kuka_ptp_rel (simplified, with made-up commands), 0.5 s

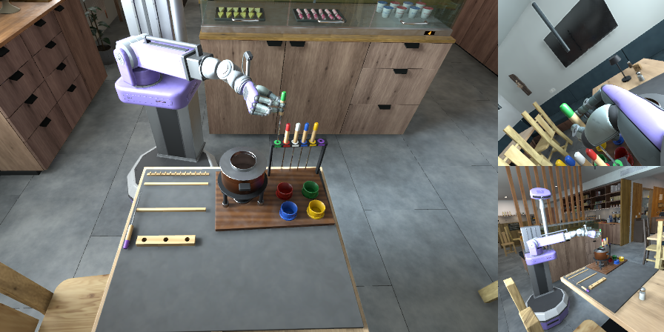R joints -64 98 42 -43 -22 123, 404 657 349, 7 97 -21, 100 -6 5, 9, tips 16 36 122, 24 60 122, 6 59 123, -8 29 70, -16 30 62. Torso joints 539. Base. Camera 1148 677 841, -68 -10 -72, -18 98 3

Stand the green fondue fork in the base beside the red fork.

PTP_REL {A1 -4.41, A2 -8.67, A3 6.5, A4 -28.66, A5 -9.59, A6 31.46}
GRIP(0.0)
